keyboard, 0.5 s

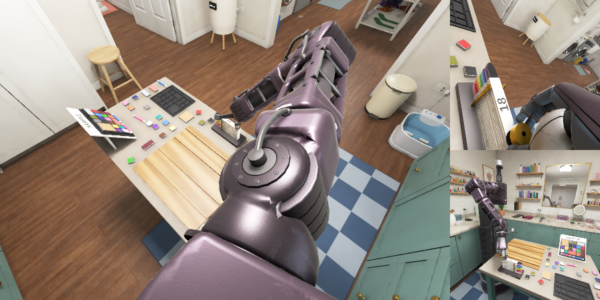R 49 608 533, 0 100 0, 8 0 100, 26, tips 12 20 105, 20 59 106, 5 58 105, -8 34 53, -18 33 48. Base. Head -64 56. Camera 706, 0 83 56, 100 0 0

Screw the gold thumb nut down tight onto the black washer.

> a1 r2 s2 q42 x1 index 0 -1 -1 ring 0 -1 2
